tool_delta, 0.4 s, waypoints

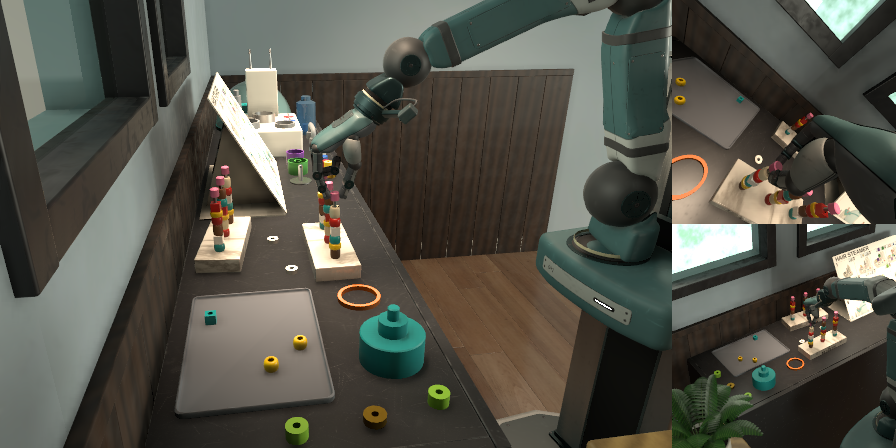R -2 301 854, 0 100 0, -100 0 -3, 3, tips 15 34 124, 16 59 125, 7 44 67. Base. Camera 454, 0 39 92, 100 0 0

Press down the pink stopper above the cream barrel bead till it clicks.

R500500500500500500512t500493500i499507500m500500502
